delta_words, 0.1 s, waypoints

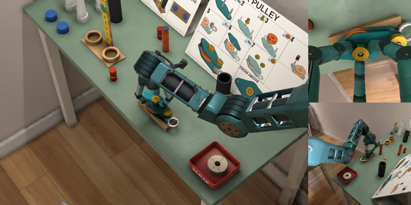R -34 1248 962, 0 100 0, -15 0 -99, 31, tips 0 -22 151, 22 12 153, -20 12 152. Base. Camera 1316, -2 80 60, 100 3 0

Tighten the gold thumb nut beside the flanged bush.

R down 1 ccw 26 close 7t500503501i496497500m504498500 B500500500
